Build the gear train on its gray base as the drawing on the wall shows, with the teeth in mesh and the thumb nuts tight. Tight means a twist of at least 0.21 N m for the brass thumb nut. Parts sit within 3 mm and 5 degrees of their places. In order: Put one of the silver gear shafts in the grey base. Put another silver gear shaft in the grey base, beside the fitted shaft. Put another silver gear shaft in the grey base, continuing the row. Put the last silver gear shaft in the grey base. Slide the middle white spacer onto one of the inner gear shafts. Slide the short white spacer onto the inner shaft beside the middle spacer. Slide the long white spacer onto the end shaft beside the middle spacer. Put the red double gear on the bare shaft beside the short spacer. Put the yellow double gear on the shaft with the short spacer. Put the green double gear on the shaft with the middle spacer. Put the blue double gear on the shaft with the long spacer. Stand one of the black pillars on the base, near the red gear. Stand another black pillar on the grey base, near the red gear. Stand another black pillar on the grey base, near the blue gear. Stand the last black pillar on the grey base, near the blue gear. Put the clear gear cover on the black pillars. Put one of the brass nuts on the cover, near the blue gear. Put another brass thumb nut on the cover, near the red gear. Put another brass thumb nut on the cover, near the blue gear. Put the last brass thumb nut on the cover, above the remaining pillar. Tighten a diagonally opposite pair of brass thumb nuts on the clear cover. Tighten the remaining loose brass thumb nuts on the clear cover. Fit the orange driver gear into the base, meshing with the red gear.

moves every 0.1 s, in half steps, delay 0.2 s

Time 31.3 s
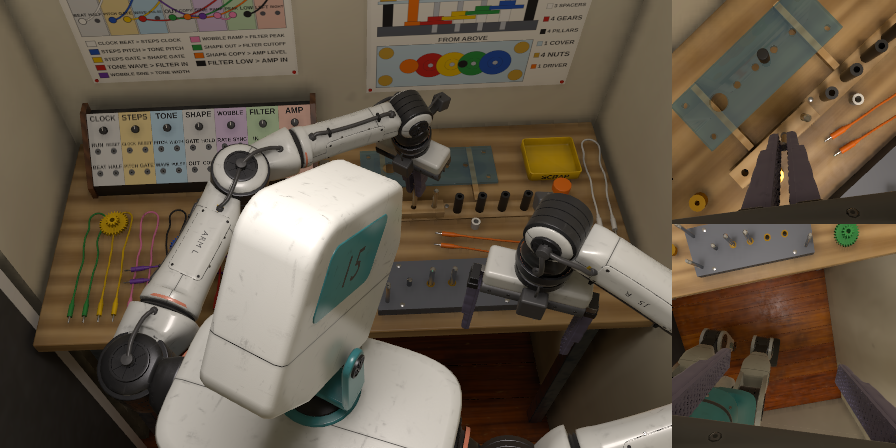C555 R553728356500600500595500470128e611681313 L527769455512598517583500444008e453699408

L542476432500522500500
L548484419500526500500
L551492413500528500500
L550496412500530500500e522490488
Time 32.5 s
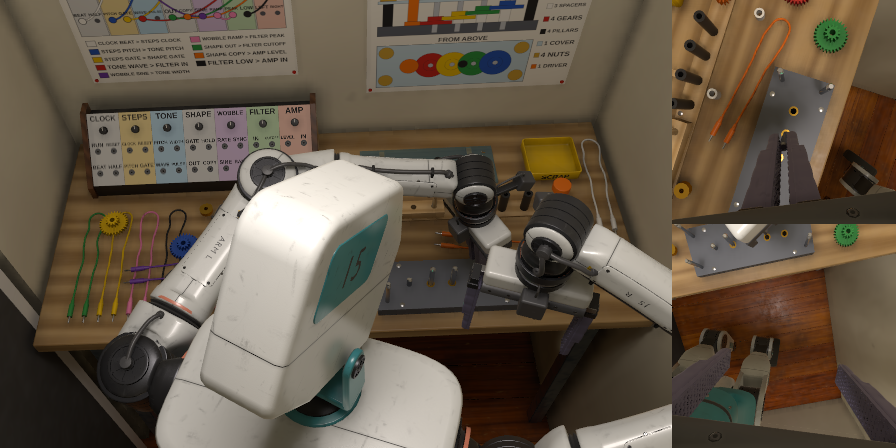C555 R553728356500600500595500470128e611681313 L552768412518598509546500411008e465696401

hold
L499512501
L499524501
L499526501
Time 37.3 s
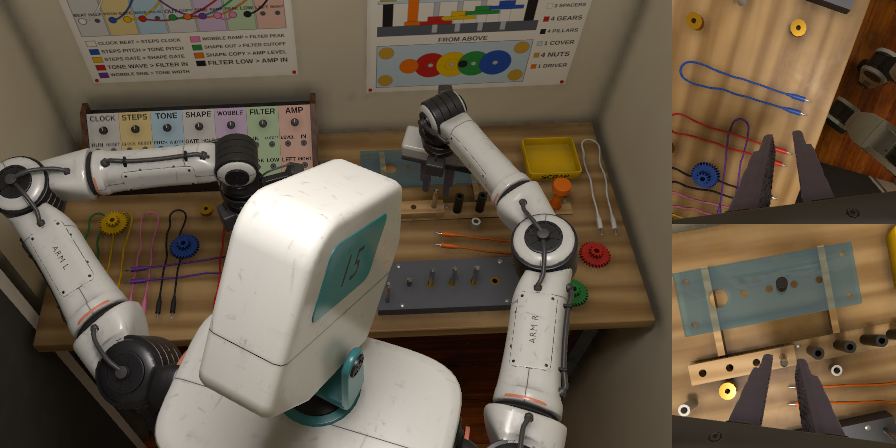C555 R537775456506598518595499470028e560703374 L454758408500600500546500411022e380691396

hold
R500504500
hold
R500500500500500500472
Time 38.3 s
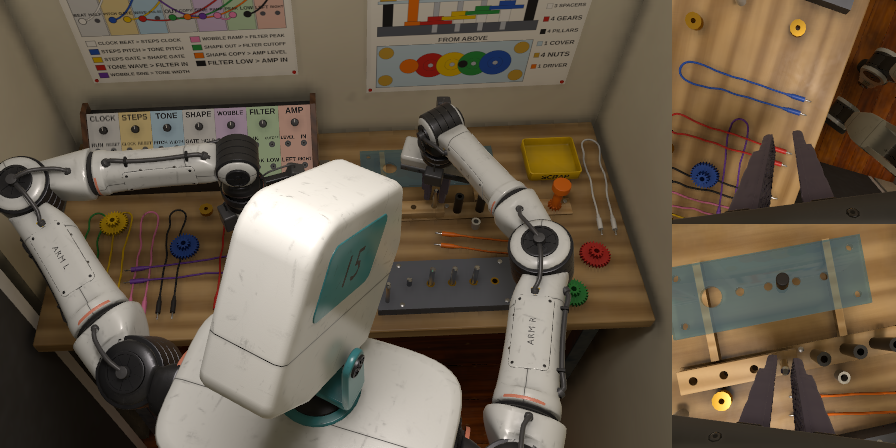C555 R537779457506598519595500470009e561705374 L454758408500600500546500411022e380691396

hold
R500482500
R501462499
R504450493
R508448486
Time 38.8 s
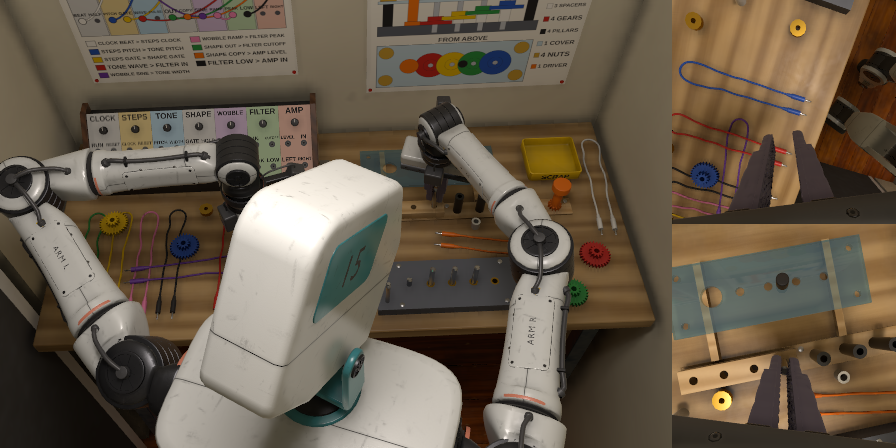C555 R537776457506598519595500470009e561703374 L454758408500600500546500411022e380691396

R519454468
R531464447
R540474428
R547484418
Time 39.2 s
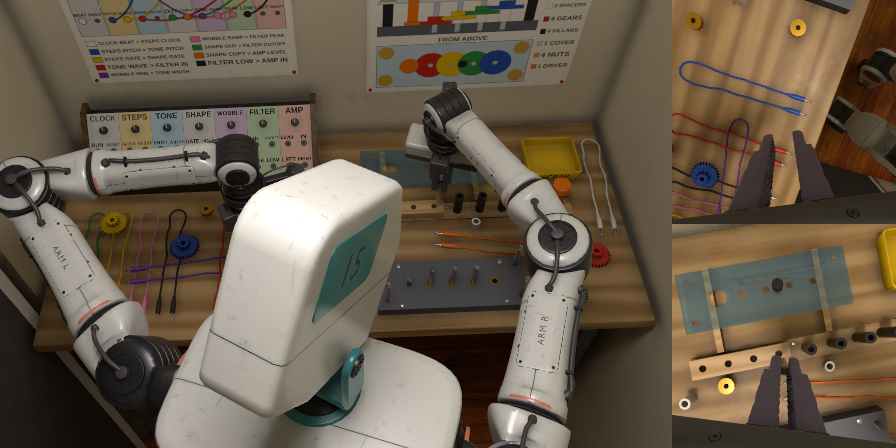C555 R540766451507598520595499470009e571696369 L454758408500600500546500411022e380691396

R551494413e584478439
R551500411e577482435
R550504412
R548506414
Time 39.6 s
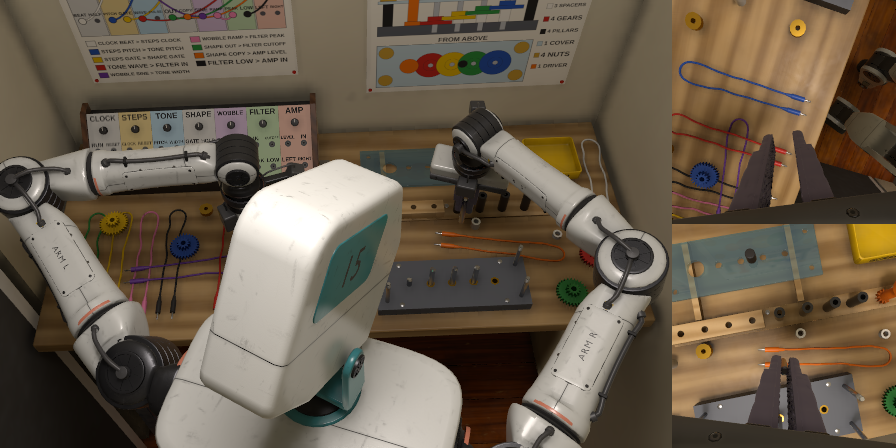C555 R551762433507598520595500470009e591691356 L454758408500600500546500411022e380691396

R543514425
R535526439
R520528464
R509524484
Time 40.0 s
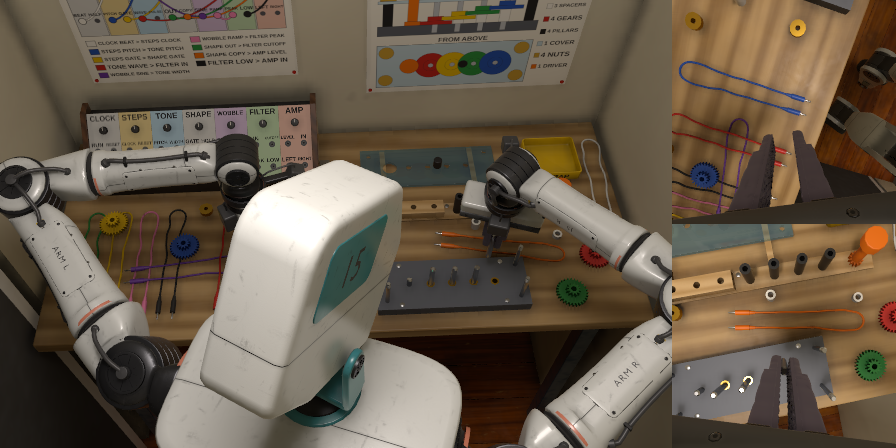C555 R560765416506598520595500470009e603692342 L454758408500600500546500411022e380691396

R503514494
hold
R500500500
hold
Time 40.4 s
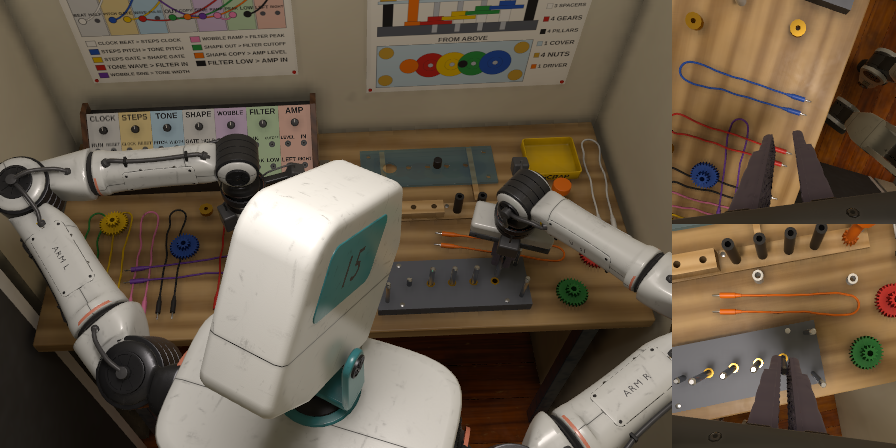C555 R562769412506598519595500470009e604694341 L454758408500600500546500411022e380691396

R501502501
R501512501
R501522501
R500526503
R499524501
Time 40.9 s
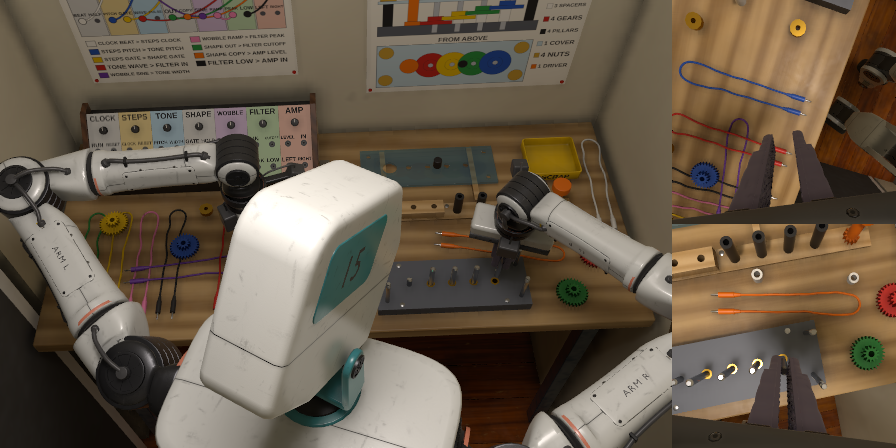C555 R562771412506598519595500470009e604695341 L454758408500600500546500411022e380691396

R500522500
R500522500
R500522500
R500518500
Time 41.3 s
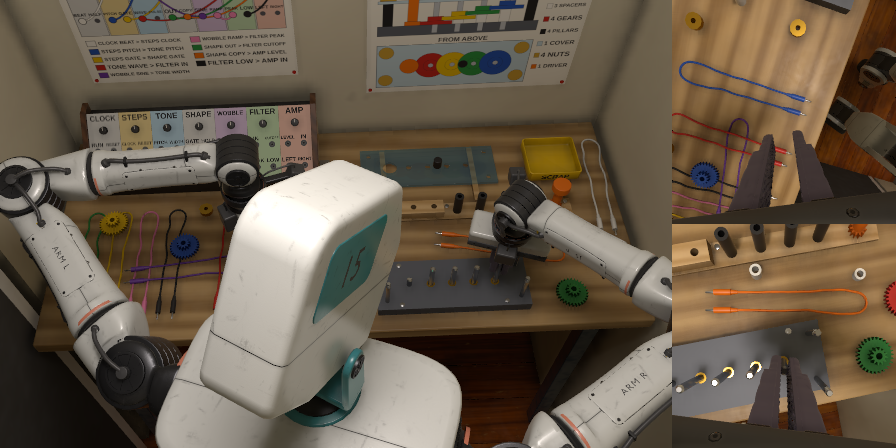C555 R562777412506598519595500470009e604697342 L454758408500600500546500411022e380691396

hold
R500502500
hold
hold
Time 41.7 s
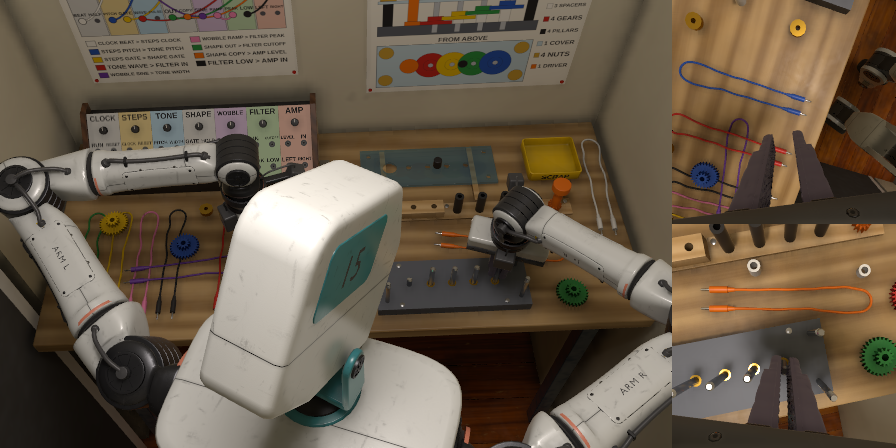C555 R562779412506598519595500470009e604698342 L454758408500600500546500411022e380691396

R500500500500500500514
hold
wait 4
R500492500
R500476500e500480494
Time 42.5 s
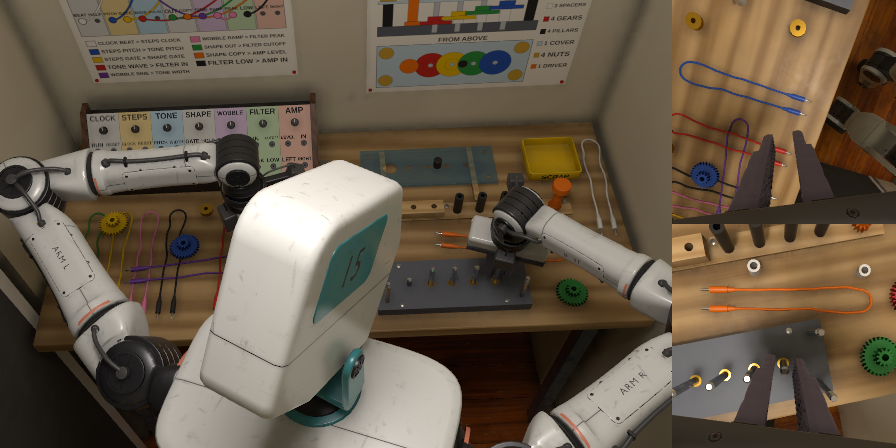C555 R562779412506598519595500470023e604698342 L454758408500600500546500411022e380691396

R500460500e498478496
R497452503e498480496
R498460517500496500514
R494478538500492500500
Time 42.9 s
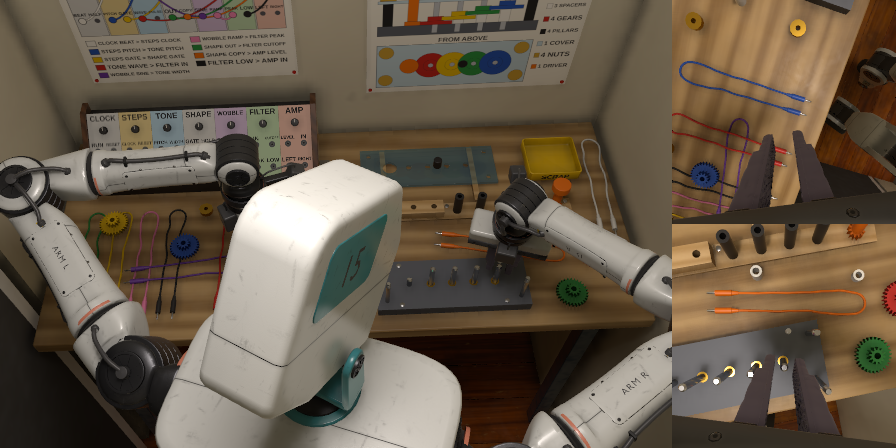C555 R562771413506598519595500470023e604694341 L454758408500600500546500411022e380691396

R492498561500488500500
R490516578500484500500
R487526587500482500500
R486530591501480499500
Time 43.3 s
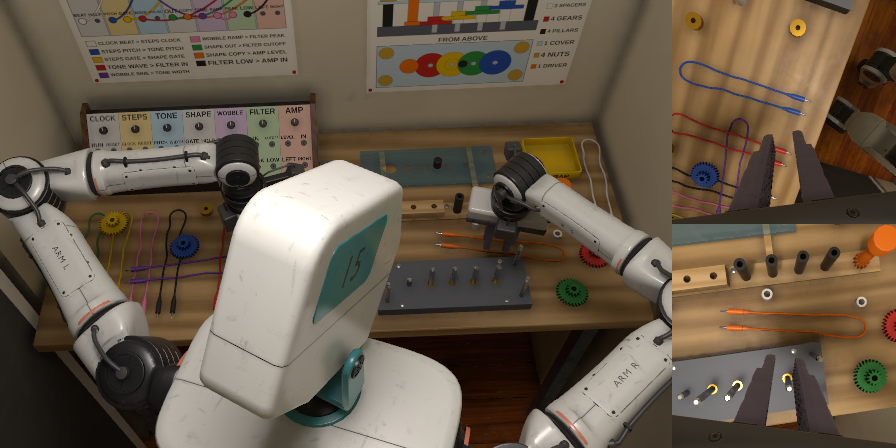C555 R561770425504598519598500479037e598695349 L454758408500600500546500411022e380691396

R487530584503482500500
R490530572503486500500
R493528554503488500500
R497524530
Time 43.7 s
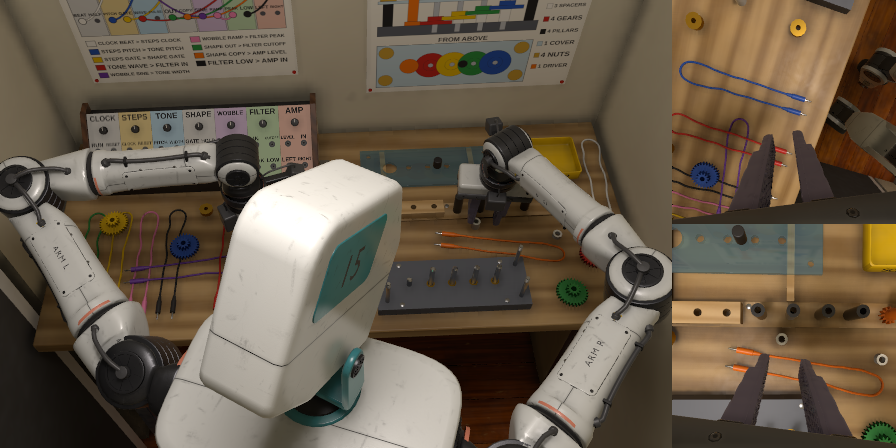C555 R558777443501598519600500492037e586702362 L454758408500600500546500411022e380691396

R499516513503498500500
hold
R501502501
hold
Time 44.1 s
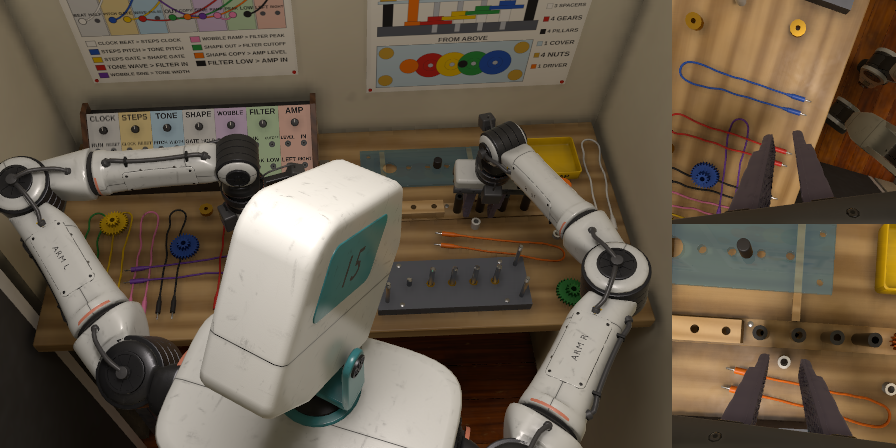C555 R557780447501598520600500495037e583705364 L454758408500600500546500411022e380691396

hold
R500512500
R500526500
R500536500
R500540500
